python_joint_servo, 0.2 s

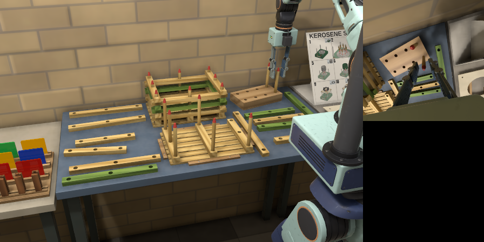R joints 5 52 -2 75 1 53 -7, 631 -67 127, 0 0 -100, 0 -100 0, 34. Torso joints 399. Base. Camera -641 627 726, 84 -19 -51, -22 -97 -1
arm.servo_j([0.092, 0.901, -0.028, 1.316, 0.025, 0.922, -0.126])
arm.gripper.move(0.034)
torso.move(0.399)
base.move(0.000, 0.000, 0.000)

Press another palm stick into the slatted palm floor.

arm.servo_j([0.093, 0.918, -0.027, 1.323, 0.025, 0.893, -0.127])
